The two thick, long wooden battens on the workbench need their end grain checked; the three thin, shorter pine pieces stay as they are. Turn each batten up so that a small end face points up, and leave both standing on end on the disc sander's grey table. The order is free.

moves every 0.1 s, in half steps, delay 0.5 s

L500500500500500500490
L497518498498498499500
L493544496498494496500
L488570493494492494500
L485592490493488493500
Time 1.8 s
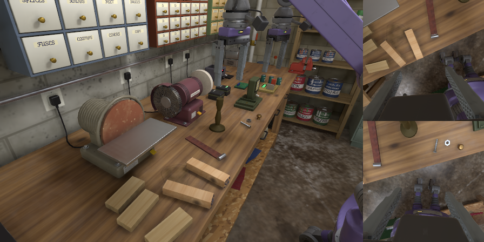C529 R588556447500600500582500558080e660547413 L534550393500600500581500558080e611534354

L483604489491488492500
L483608489491486492500
L483610489489486491500
L483610489489486491500
L483610489491488492500
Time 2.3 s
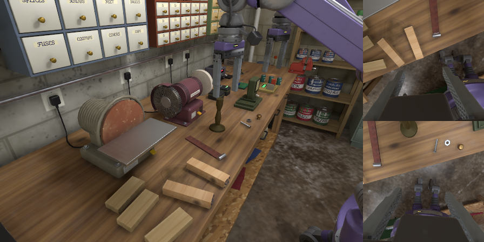C529 R588556447500600500581500558080e660547413 L533561392503600497579499562070e615533352

L485608490493488493500
L486606491493488493500
L488604493493488493500
L493592496493490493500
L497574498494494494500
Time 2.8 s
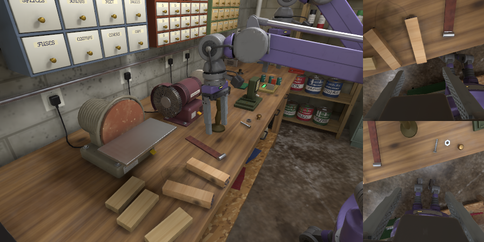C529 R588556447500600500581500558080e660547413 L528590389512599489570499571070e615533352

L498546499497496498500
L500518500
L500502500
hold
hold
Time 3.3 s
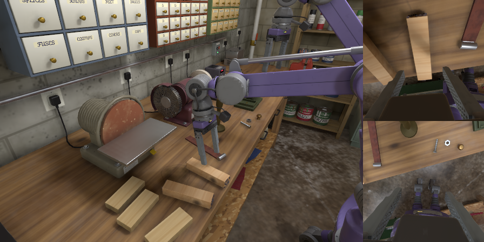C529 R588556447500600500581500558080e660547413 L526617387520597484563500578070e607536356

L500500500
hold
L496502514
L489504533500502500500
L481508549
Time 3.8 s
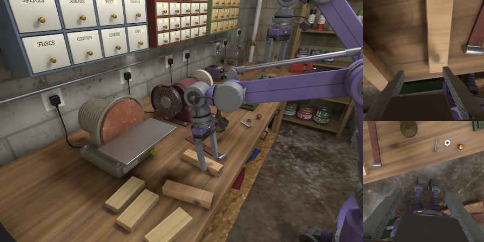C529 R588556447500600500581500558080e660547413 L525621387520597484562500579070e605537357

L478510557500502500500
L479518556
L482528548
L488536530
L496540514502502501483
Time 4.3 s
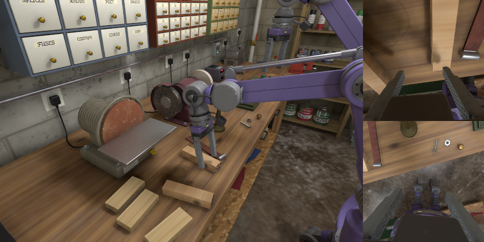C529 R588556447500600500581500558080e660547413 L524622392520597484562500578070e603538358

L499536502
L501528498
L499518497
L498510499
hold
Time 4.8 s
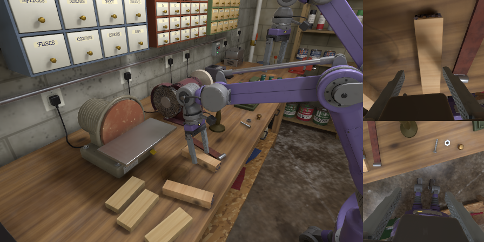C529 R588556447500600500581500558080e660547413 L519629403520597483563500578070e595543364

L500500500500500500460
L500500500500500500460
L498500499500500500490
L500500500500500500490
L500500500500500500490
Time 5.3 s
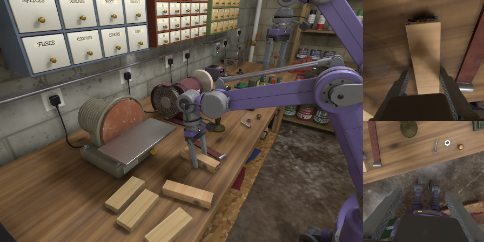C529 R588556447500600500581500558080e660547413 L519634403520597484563500577053e594544365

hold
hold
hold
hold
L500476500
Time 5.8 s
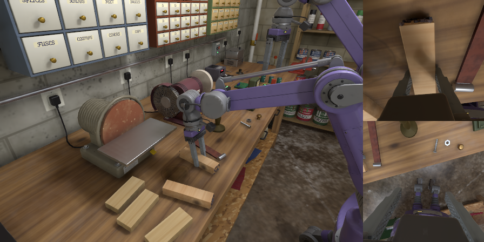C529 R588556447500600500581500558080e660547413 L519634403520597484563500577039e594544365

L498452499502500504500
L494432494510498514500
L491424487519498522500
L486420482523498527500
L479422477522498528500
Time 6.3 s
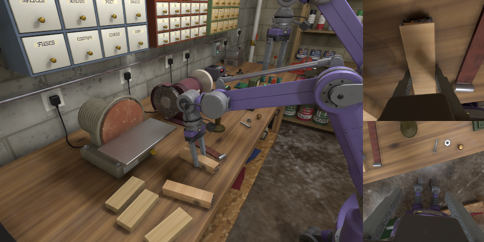C529 R588556447500600500581500558080e660547413 L519634403520597484563500577039e594544365

L468426475521498530500
L463430477523498531500
L456434477524498529500
L449438480524498529500
L442442483521498530500
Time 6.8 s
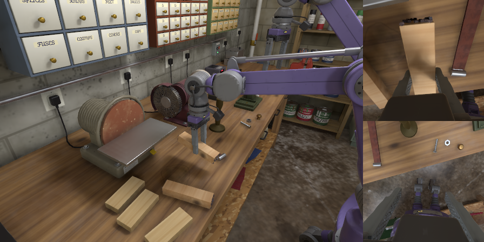C529 R588556447500600500581500558080e660547413 L517615400504600497562500578039e605537358

L440444486521498530500
L437446487523496531500
L435448487523496531500
L432450488521496530500
L431454490521496530500
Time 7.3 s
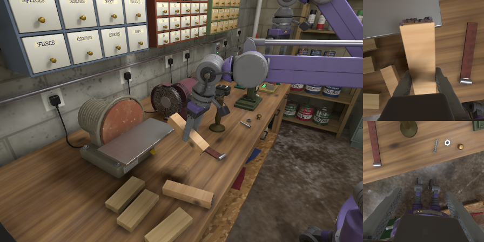C529 R588556447500600500581500558080e660547413 L505597394477596518561500579039e618532350

L430458491523496531500
L432460492523496531500
L432464492520494532500
L432468495520494532500
L433476498520494532500
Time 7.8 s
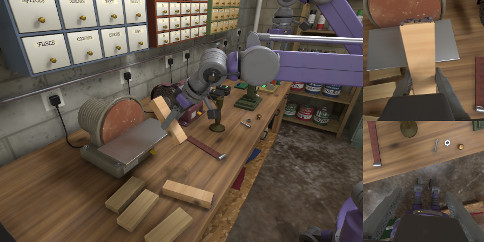C529 R588556447500600500581500558080e660547413 L488583391452580535558500581039e620531349

L437482498520494532500
L444492498520494529500
L454500497518496528500
L471508498516496524500
L484514499512496519500
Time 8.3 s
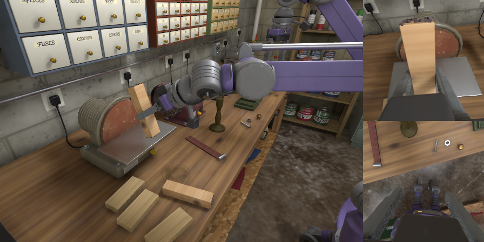C529 R588556447500600500581500558080e660547413 L469573389430555545555500584039e617532348

hold
hold
L502500501500500500500
hold
hold
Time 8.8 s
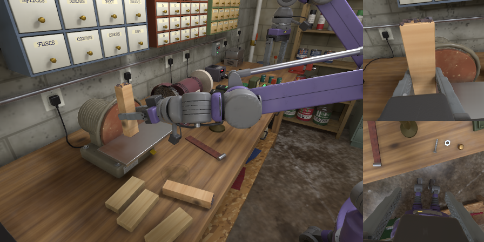C529 R588556447500600500581500558080e660547413 L457573388417529549551500586039e611533349

L500514500
L500528500
L499534502
L499530502
L502526501
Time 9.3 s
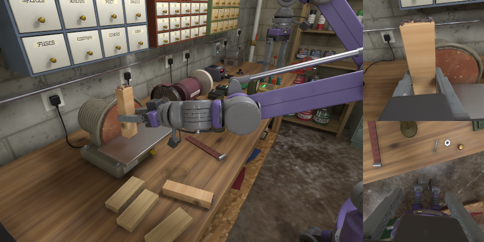C529 R588556447500600500581500558080e660547413 L457574389416526548550500586039e610533349

L503520499
L500516500
L500512500
L500506500
L500502500500500500531
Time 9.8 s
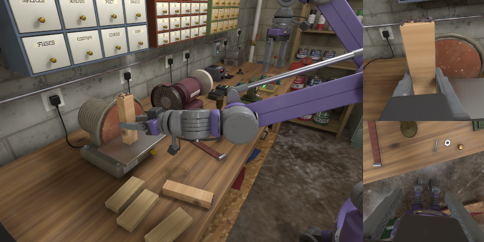C529 R588556447500600500581500558080e660547413 L457581389416526549550500586039e608534349

hold
hold
hold
hold
L500500500
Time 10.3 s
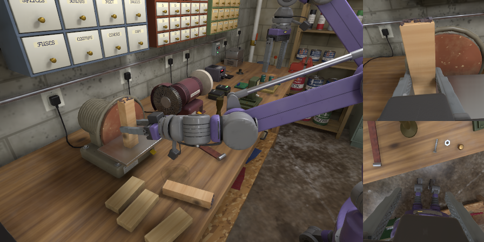C529 R588556447500600500581500558080e660547413 L457584389416525549550500587039e607535349

hold
hold
hold
L522488488
L544474475
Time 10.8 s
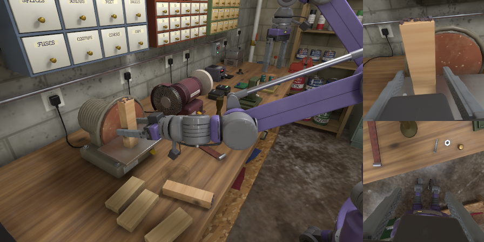C529 R588556447500600500581500558080e660547413 L457584389416525549550500586070e607535349

L560470464496500491500
L565474460493500481500
L562492466488500474500
L554510470485500467500
L548522473485500464500
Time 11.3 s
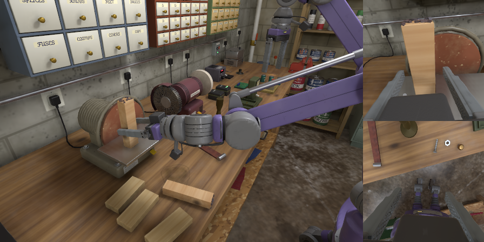C529 R588556447500600500581500558080e660547413 L460583387416525549550500586070e608534349

L543528473483498463500
L542532474482498465500
L541536476482498465500
L539538480482498465500
L538538481483498463500
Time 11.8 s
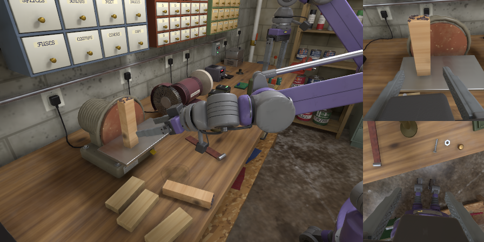C529 R588556447500600500581500558080e660547413 L476580378424547545550497587070e624530348

L538540481482498465500
L537540483482498465500
L537542483482496465500
L535544482482496465500
L534544484482496465500
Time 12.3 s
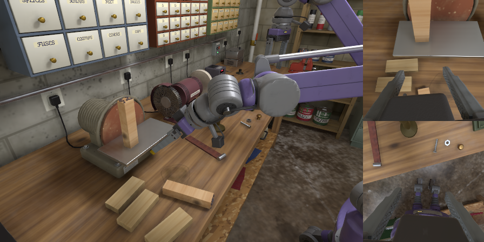C529 R588556447500600500581500558080e660547413 L487589372444575534547495588070e626530347

L533546485480496464500
L532548487480496464500
L532550487482496465500
L529554488481496467500
L524556489481496469500
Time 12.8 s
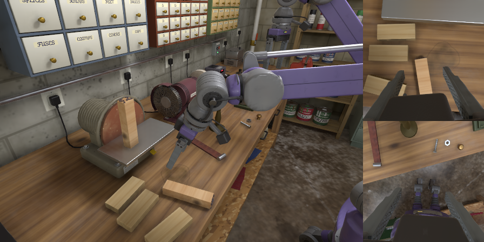C529 R588556447500600500581500558080e660547413 L497600367470594519543495590070e620531348

L516552493485496474500
L510544495489496479500
L506528499
L502510501498500496500
hold
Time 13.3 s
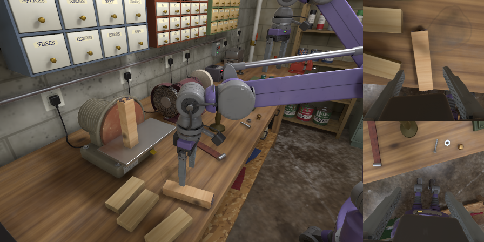C529 R588556447500600500581500558080e660547413 L505614364501600501538499593070e608534349

hold
L500520500
L500540500
L500546500
L498542499500500500482
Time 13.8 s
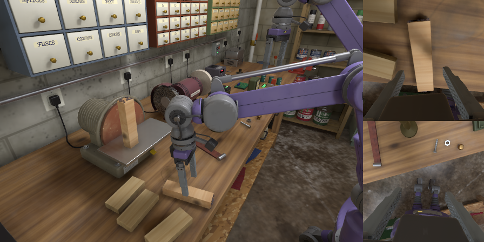C529 R588556447500600500581500558080e660547413 L507622363513599495536500593070e600538351

L500534500
L500526500
L500514500
hold
hold
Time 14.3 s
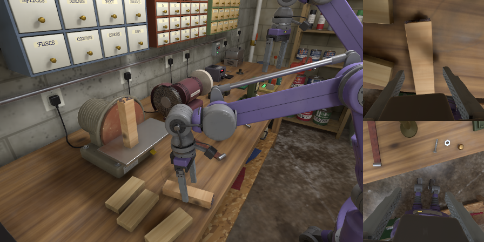C529 R588556447500600500581500558080e660547413 L507629363513599495536500593070e598538352

L501500498500500500460
L501500498500500500460
L500500500500500500460
hold
hold
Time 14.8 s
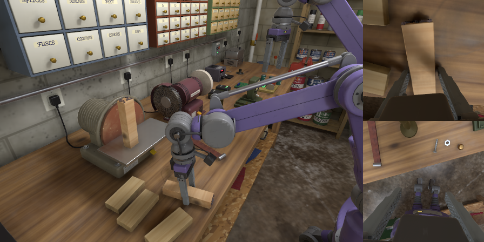C529 R588556447500600500581500558080e660547413 L507634363513599495536500593052e596539352

hold
L500476500
L497452501501498506500
L493436507501496517500
L489430514504494528500
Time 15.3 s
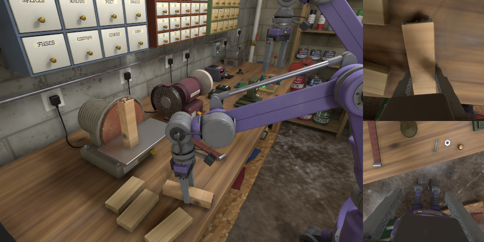C529 R588556447500600500581500558080e660547413 L507634363513599495536500593039e596539352

L485426524504492535500
L481428530503490537500
L478432536503492537500
L476436539505492536500
L474438541505492536500
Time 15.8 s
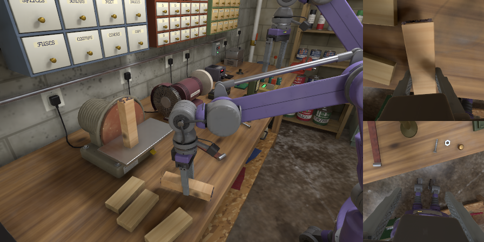C529 R588556447500600500581500558080e660547413 L506624364505600496534502594039e601537351

L473440542504494538500
L471442546504494538500
L469444546505494536500
L467446545505496536500
L467448545506496539500
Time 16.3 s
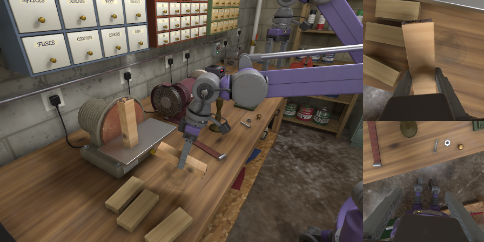C529 R588556447500600500581500558080e660547413 L500605373472596498524509597039e617532350

L466450547506496539500
L466452547507496538500
L462456545507496538500
L462458545507498538500
L462462545510500537500
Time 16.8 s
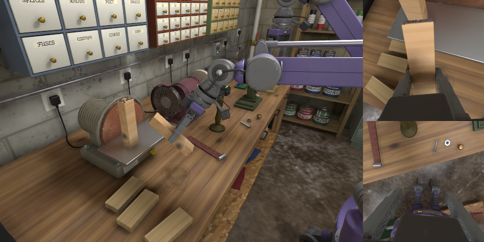C529 R588556447500600500581500558080e660547413 L492590384442581499516512598039e625530348

L461468544510498537500
L460478541510498537500
L464486539510500537500
L468496532511500535500
L476504527510500532500
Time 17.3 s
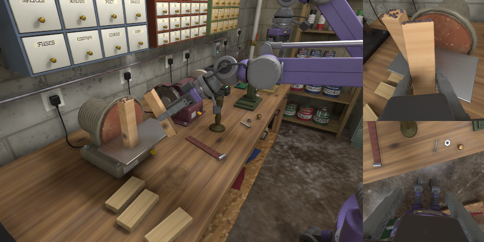C529 R588556447500600500581500558080e660547413 L482578397418557501509510599039e626530348

L484512518509500527500
L492516509506500520500
L496512502504500512500
hold
L500500500
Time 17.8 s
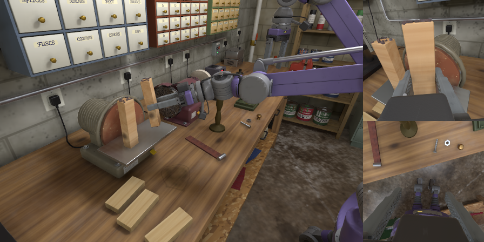C529 R588556447500600500581500558080e660547413 L473574407404527505506503600039e620532351

hold
L500502500
L501512498500498500500
L504522498
L504524500
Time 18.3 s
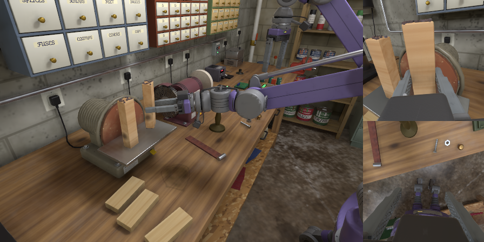C529 R588556447500600500581500558080e660547413 L471577409401514506506500600039e615533354

L502520501
L500516500
L500512500
hold
L500502500500500500531
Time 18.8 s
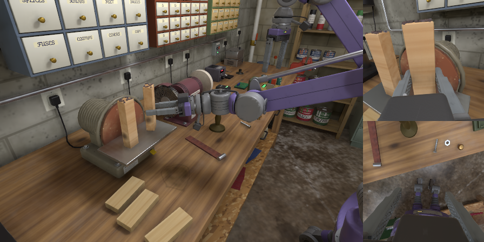C529 R588556447500600500581500558080e660547413 L471580408401514505505500600039e615533355

hold
hold
hold
hold
hold
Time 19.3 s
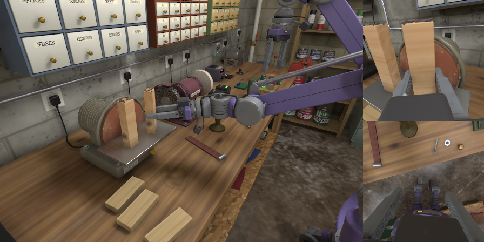C529 R588556447500600500581500558080e660547413 L471583408401514505505500600039e613534356

hold
hold
L523490498
L545478495
L567466495
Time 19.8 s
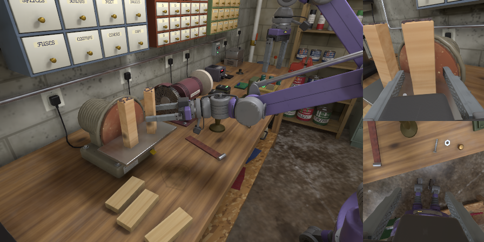C529 R588556447500600500581500558080e660547413 L471583408401514505505500600070e613534356

L579458495
L582456497
L578458497
L564464495500500500500
L547472496
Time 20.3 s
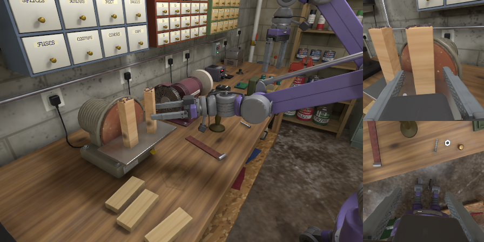C529 R588556447500600500581500558080e660547413 L478580408401514505505500600070e617532353

L524484499
hold
L500500500
hold
hold
